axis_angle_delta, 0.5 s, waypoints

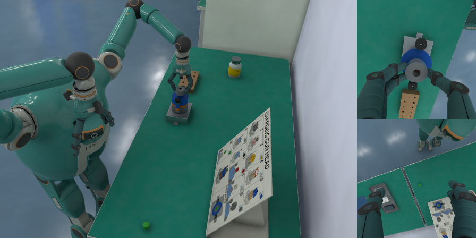R 322 -186 395, 0 0 -100, 0 100 0, 126, tips 0 -75 146, 12 74 147, -12 74 147. L 277 464 158, -2 -1 -100, -92 -39 2, 35, tips 0 27 145, 12 -26 147, -12 -24 146. Base. Camera 867 -711 1067, -35 69 -64, 88 47 3

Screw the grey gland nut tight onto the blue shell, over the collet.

right position: 0.0 -0.1 0.0
left position: 0.0 -0.1 0.0; rotation: 0.06 0.02 1.00 3.4; gripper: 2.0; thumb: 0.0 -3.0 -1.3; index: 0.0 2.4 -0.8; middle: 0.0 2.1 -0.7
base: 0.0 0.0 0.0
